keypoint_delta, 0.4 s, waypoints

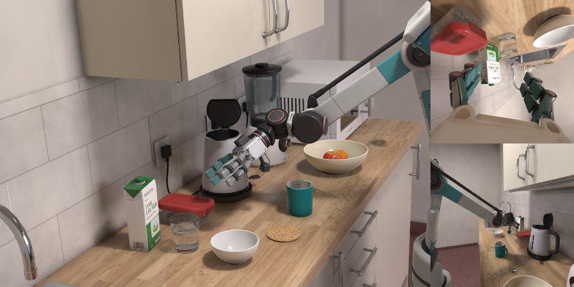R -26 648 1693, -73 45 -51, 42 -29 -86, 94. Camera 815, -2 31 95, 100 6 0

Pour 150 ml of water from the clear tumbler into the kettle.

R451534426489485518514542508
